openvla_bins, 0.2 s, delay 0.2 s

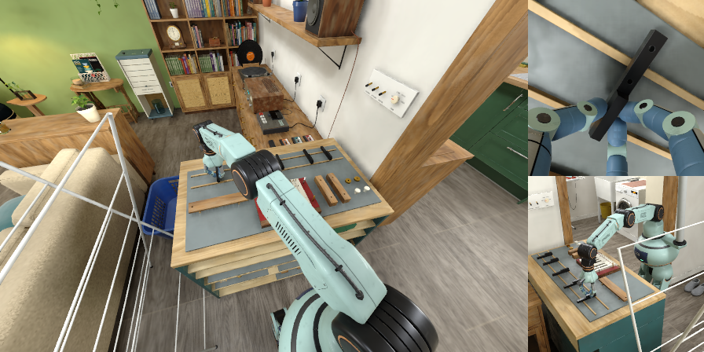R -224 -10 865, 0 63 77, 96 -20 17, 10, tips 0 -17 147, 9 6 146, -8 6 146. Base. Head -14 49. Camera 687, 0 -66 -75

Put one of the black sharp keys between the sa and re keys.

133 112 106 128 128 128 0 128 128 128 128 128 128 128 128 128 128 128 128 128 128
